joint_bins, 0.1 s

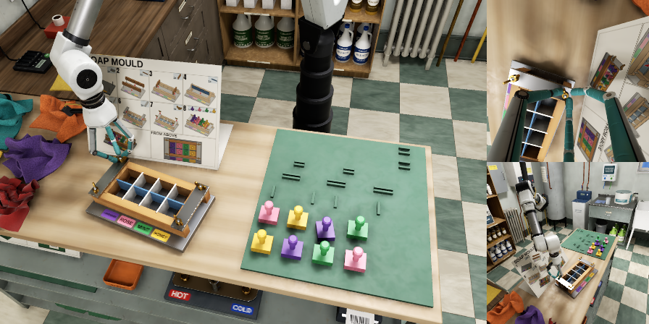R joints 38 135 -119 84 -22 43 -14, -104 -771 82, 0 0 -100, -17 98 0, 14, tips 0 -16 199, 11 7 198, -8 8 197. Torso joints 397. Base. Camera 708 -1007 914, -49 42 -76, 70 71 -6

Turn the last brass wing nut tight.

119 126 127 131 142 125 157 23 128 128 128 128 128 128 127 129 129 128 128 128 128
